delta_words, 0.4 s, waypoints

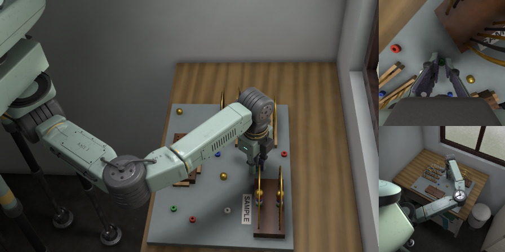R 79 1088 826, 0 100 0, -69 0 -72, 14. Base. Camera 1126, -7 74 67, 100 10 0

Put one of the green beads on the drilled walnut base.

R left 58 up 69 away 22 tipaway 0 close 5
